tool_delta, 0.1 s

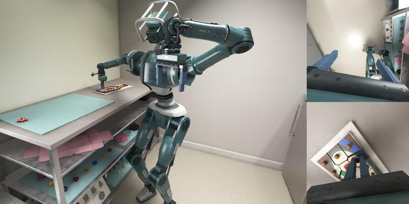R -489 440 1682, 0 100 0, -52 0 86, 11. L 67 156 662, 0 100 0, -65 0 76, 110. Base. Camera 1335, 1 32 95, 100 -3 0

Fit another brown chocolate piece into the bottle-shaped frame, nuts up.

R500500500500500500511 L500500500 B500500500
